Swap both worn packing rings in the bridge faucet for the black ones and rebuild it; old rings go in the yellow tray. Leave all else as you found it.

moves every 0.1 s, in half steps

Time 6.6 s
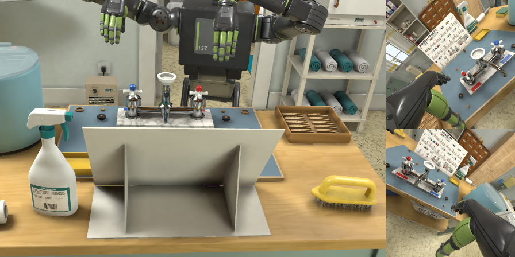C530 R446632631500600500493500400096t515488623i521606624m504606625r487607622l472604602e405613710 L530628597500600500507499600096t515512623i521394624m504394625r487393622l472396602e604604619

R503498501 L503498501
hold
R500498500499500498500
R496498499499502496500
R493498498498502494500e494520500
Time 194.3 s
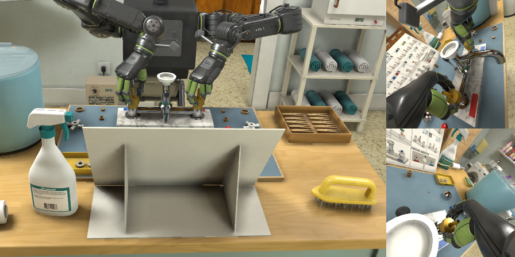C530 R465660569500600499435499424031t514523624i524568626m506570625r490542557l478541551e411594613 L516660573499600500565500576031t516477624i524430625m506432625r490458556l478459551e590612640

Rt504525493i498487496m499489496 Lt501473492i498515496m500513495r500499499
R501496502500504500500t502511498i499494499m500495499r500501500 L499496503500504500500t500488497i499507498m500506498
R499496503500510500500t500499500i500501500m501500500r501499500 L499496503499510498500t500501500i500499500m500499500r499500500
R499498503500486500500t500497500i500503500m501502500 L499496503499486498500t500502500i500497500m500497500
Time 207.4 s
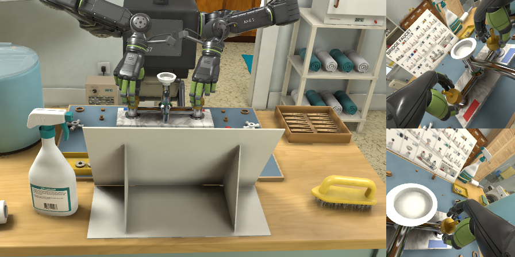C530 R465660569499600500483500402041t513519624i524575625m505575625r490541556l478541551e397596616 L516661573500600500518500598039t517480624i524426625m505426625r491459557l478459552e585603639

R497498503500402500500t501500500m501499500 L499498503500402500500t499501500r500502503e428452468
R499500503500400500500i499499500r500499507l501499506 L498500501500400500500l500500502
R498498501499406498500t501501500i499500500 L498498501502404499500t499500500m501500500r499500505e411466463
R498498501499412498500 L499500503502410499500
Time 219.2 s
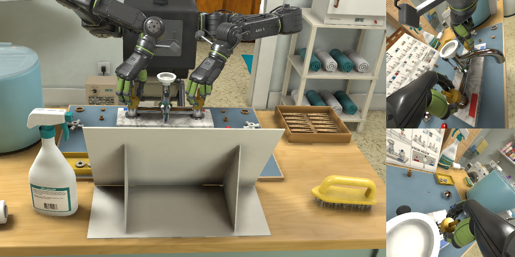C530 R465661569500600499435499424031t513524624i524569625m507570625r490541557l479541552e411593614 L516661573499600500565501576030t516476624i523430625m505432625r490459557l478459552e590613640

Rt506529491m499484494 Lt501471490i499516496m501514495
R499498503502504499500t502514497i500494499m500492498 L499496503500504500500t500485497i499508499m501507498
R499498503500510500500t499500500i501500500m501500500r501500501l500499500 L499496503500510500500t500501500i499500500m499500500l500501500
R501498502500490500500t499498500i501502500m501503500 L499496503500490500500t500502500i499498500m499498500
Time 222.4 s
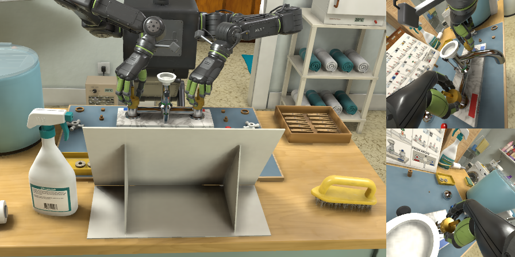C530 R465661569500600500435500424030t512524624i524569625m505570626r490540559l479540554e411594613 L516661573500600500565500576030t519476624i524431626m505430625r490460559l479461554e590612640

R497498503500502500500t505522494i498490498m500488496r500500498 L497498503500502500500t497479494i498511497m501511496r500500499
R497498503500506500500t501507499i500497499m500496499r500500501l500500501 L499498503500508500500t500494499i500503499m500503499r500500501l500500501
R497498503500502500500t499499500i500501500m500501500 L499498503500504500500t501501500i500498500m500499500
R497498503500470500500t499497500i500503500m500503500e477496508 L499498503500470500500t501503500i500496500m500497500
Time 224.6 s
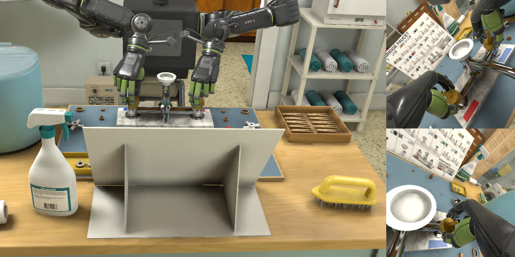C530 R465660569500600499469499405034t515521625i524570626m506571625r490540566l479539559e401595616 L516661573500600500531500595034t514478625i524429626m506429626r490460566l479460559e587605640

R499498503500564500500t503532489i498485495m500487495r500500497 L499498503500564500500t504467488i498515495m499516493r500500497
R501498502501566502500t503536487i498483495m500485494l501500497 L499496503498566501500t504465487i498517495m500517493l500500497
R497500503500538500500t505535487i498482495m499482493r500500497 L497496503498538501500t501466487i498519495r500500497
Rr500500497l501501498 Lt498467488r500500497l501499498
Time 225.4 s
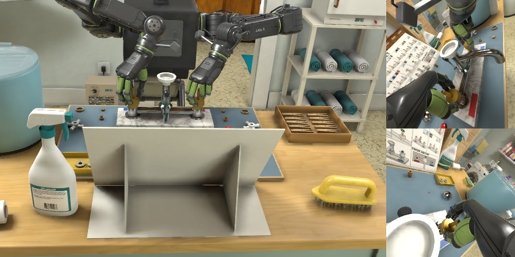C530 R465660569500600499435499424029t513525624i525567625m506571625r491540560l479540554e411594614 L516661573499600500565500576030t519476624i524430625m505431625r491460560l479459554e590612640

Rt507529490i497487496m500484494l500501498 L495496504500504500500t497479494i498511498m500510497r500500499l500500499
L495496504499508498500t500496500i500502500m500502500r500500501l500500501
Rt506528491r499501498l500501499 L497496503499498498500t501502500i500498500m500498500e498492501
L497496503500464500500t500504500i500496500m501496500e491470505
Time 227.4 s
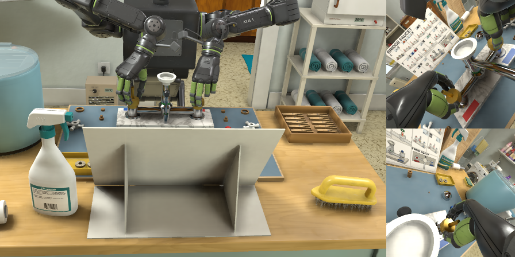C530 R465660569500600499435499424030t515524624i524568625m507571625r490543555l478541551e411594613 L516661573500600500525500597030t519475624i524429626m505430625r490460563l479461557e587606640

Rt507529490m498484494 L494496502498580501500i497520494r500500497l500500498
L496496501498550501500t494469488l500500498
L499496503498520501500t492469488r500499497l500500498
Lt490470488i499518494l500499498
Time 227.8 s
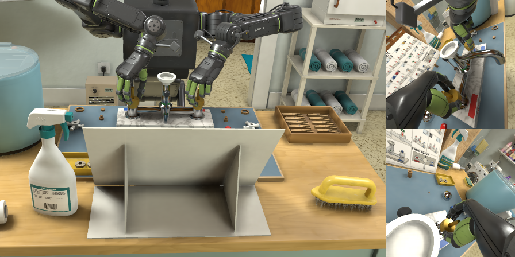C530 R465660569500600499435499424030t516525624i524568625m505570625r490543555l478541551e411594614 L516661573499600500565501576028t524474624i523430626m504432625r490460560l479461555e590611640

Rt505530490i498485496 Lt489471489i499518495m501514495r500499497l500499498
R495500504500502500500t503523493i499489497m500488496 Lt488472489i499517495m501513495l500499498
R495500504502506499500t501508498i499496499m500496499 Lt487472490i498516495r500499498l500499498
Rt500499500i499501500m500501500 Lt486473490m502513495
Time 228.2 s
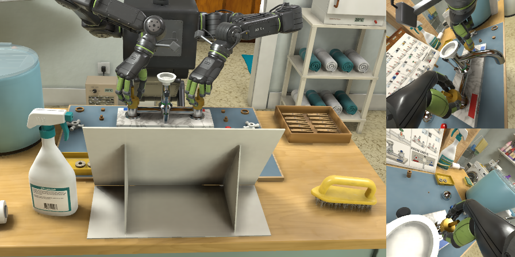C530 R465660569500600500434500425030t516524624i525568625m506571625r490543555l478541551e411594613 L516661573499600500565501576028t523474624i524430626m504431625r490459557l478459552e590611640

R497502503500472500500t500497500i499503500m500503500e479498505 Lt485474490r500499499l500499499
R497500503500432500500t500496500i500504500m500504500 Lr500499499e501508496
R497498503500412500500i500503500 Lt485474490i499515496m501513495
R499498503498414501500m499500500
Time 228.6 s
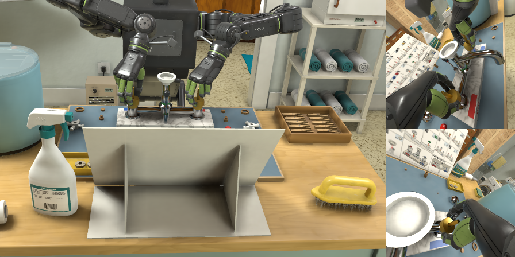C530 R465660569500600500467500406039t516520624i524572626m506575625r490543555l478541551e401594615 L515661574500600500565501576029t521475624i523431625m506430625r490458556l478458551e590612640

R499498503498444501500t500499500i500501500m500499500 Lt486472489m500514495r499499500
Rt499500500i500501500r500499502l500499501
hold
hold
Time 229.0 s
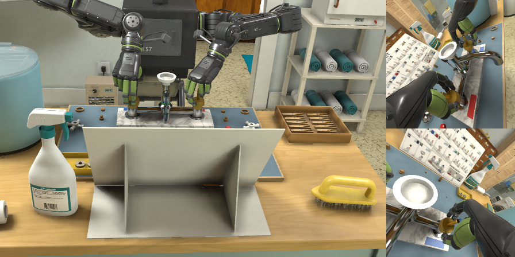C530 R464660569500600500491500400039t516519624i524574626m505574625r490543556l478541551e394597617 L515661574499600500565501576029t518475624i525433625m505429625r490457556l478458551e590612640

R503498501r500499502l500500501 Lt487473490i498511497
Rr500497504l501499505
R501498502500496500500t499505500i500494500m501495500r500498509l501499508
R501498502500492500500r500499507l501499507 Lt488474490
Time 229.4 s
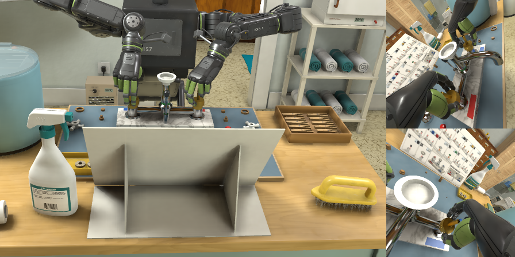C530 R465660569500600500492500400038t515520624i524573626m506573625r490540562l478539556e394597617 L515661574499600500565501576029t518475624i525433625m505430625r489457556l478458551e590612640

R501498502500490500500i500494500m501495500 Li498510497m501515495
R501498502500490500500t500506499i499496499m500497499
R501498502500514500500t502519495i498490497m499491496r500501498l500500498 Li498511497
R501498502500554500500t503532489i498485495m499485494r500500497l501500497 Lt487473490
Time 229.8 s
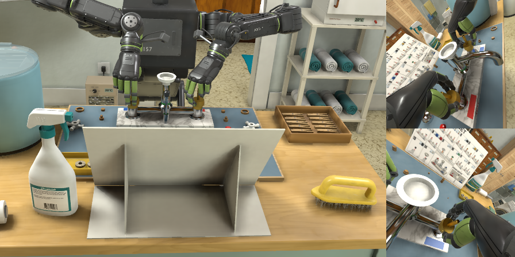C530 R465660569500600500493500400033t515522624i524570626m506571625r490540565l479539559e394597617 L515661574499600500565501576029t518475624i524433625m505430625r489457556l478458551e590612640

R501498502500584500500t504534488i498483495m499484494e580474487
R501498502500594500500t506534488i497482495m500483494r500500497l501501497
R499500503500574500500t509533488r500500497
R503500501500536500500t512533488l500500498
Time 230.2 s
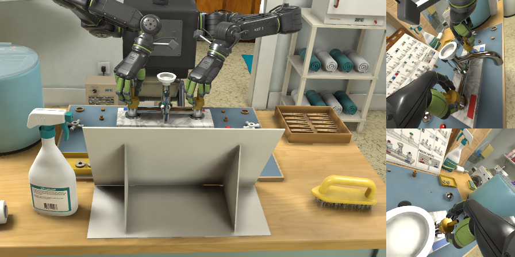C530 R464660569500600499438500421028t507525623i524568625m507568624r490540561l479540555e409594614 L515661574499600500565501576029t518475624i525433625m505429626r489457556l478458551e590612640

Rt514532489m499485495r500500497l500500498
R501502502t516530490i497485495m499486495l500500498
Rt516528491i497486496r500501497l500501498
Rt509515497i499493498m499493498r500500499l500500499 Lt495487497i499505499m501508498
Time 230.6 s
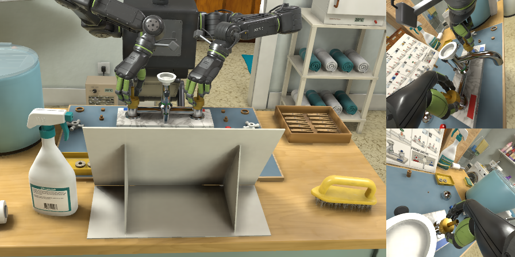C530 R464660569500600499435499424028t508525623i524568625m507568625r490540559l479540553e411593614 L515661574499600500565501576029t518475624i525433625m505429626r489457556l478458551e590612640

R503500501t499500500i500499500m501500500r500500502l500500501 L503496497t501500500i500501500m500501500
R503494501t499498500i500502500m500502500r500500502 L503490497t500502500i500498500m500498500
R503484501t499496500i500504500m500504500 L504482499t499504500i500496500m500496500
R501470502t503490500i500510500m500510500r500500502l500500502 L503468501t497509500i500489500m500489500r500501502l500501501
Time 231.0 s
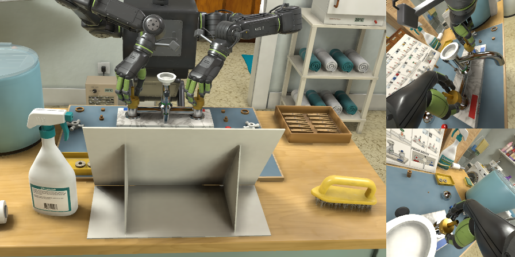C530 R465659569500600500435500424033t506523624i525570625m507571625r490541560l478540554e411593614 L515659573499600500565501576035t519479624i525430625m506428626r489457556l478458551e590612640

R499456503t506480500i499519500m500521500r500500503 L499456504t496520499i500478499m500483499r500500504l500500503
R497444503500494500500t506484500i499516500m500515500r500500503 L497444503502498499500t497516500i499483500m500487500r500501504l500501503
R497434503500480500500t505491500r500501503l500500502 L499434503502494499500t498509500i499490500r501503504l501502506
R490438489500470500500r500500502 L508438491499488498500i499499500m501498500r501502504e489470504
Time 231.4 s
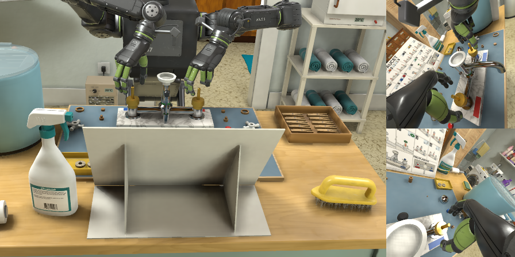C530 R465650569500600500438500422067t512506624i524587625m507588625r490540563l478540556e409589617 L516650573499600500564500577068t516495624i524412625m506412626r490458560l478459554e589608641

R476456466500466500500t502500501r500500502 L524456471499484498500r500502504l501500503e490478501
R463480443500466500500l500500502 L541480448500480500500r500500502l501500502e492494494
R453502425500466500500r500500502 L553500433500480500500r500500502e494508489
R451516419500466500500 L560516429500480500500r500500502e493512486
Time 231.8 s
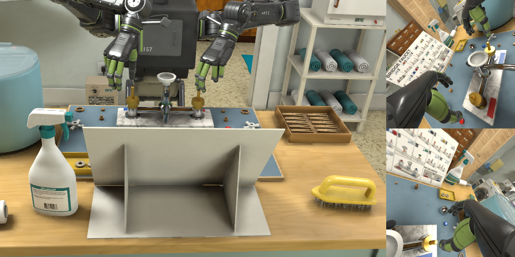C530 R458643558499600500462500408068t514505625i524589625m507588625r490541565l478540558e400592618 L524643564500600500553500585068t515495625i524412625m507411625r490460564l479461559e587606640

R449526420497466499500l501499501 L561526431500480500500r500500502l500500501
R451536426497468499500 L558536436500478500500
R455544431498468501500 L553544439497478499500
R462556439498466501500e476546487 L547556446497480499500
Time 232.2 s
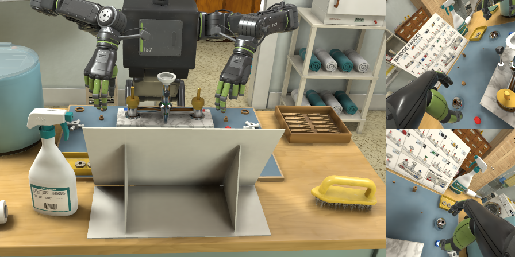C530 R448650541499600500486500401068t515505625i524589625m507588625r491541566l479539559e392602615 L537651549500600500539500592068t515495625i524412625m507411625r490460566l479461560e586610636

R469566452499466498500e477546489 L536564458498480501500
R479564469499466498500 L524562473500482500500
R489552487497466499500 L513550487499486498500
R497530497498474501500 L503528497497490499500
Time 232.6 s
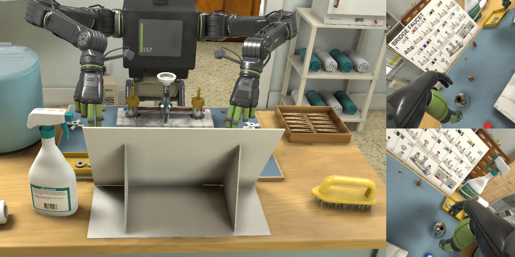C530 R444662533500600500508500400068t515505625i524589625m507588625r491541566l479539559e387611613 L543663542500600501528499596068t515495625i524412625m507411625r490460566l479461560e585615633

R499512503 L499510503
hold
hold
L501498502
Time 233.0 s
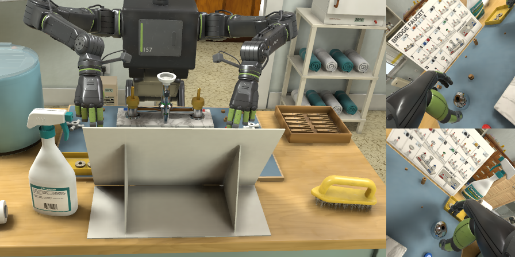C530 R444665533499600500517500401068t515505625i524589625m507588625r491541566l479539559e386612613 L543666542500600500525500597068t515495625i524412625m507411625r490460566l479461560e585616633

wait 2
R501500502 L501496502
R503500501
L501498502
L501498502
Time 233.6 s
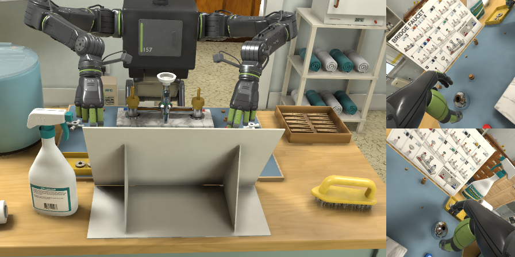C530 R444665533499600500516500401068t515505625i524589625m507588625r491541566l479539559e387613613 L543666542500600500525500597068t515495625i524412625m507411625r490460566l479461560e585616633

hold
R499502503 L501502502e497496499
R498520505 L498520501e496502495
R498540505 L497540499
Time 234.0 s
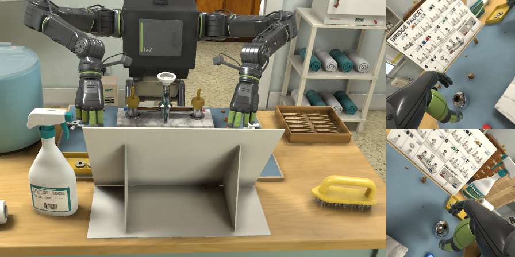C530 R444667533499600500517500401068t515505625i524589625m507588625r491541566l479539559e386613613 L543667542500600499525501597068t515495625i524412625m507411625r490460566l479461560e585616633

R499546503 L497548499
R498538501 L500540500
R499526503 L499526503
R499516503 L501516504
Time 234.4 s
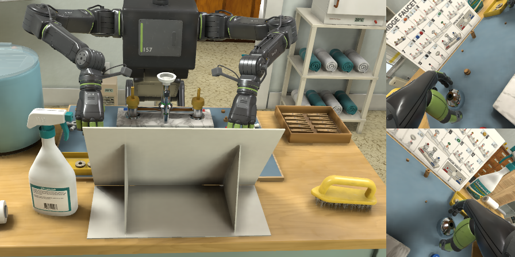C530 R444676533500600500516500401068t515505625i524589625m507588625r491541566l479539559e386617612 L543676541500600500525500597068t515495625i524412625m507411625r490460566l479461560e585620632

hold
L499502503
L498498501
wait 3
R501500502t500510500i500488500m500488500 Lt500489500i500512500m500512500
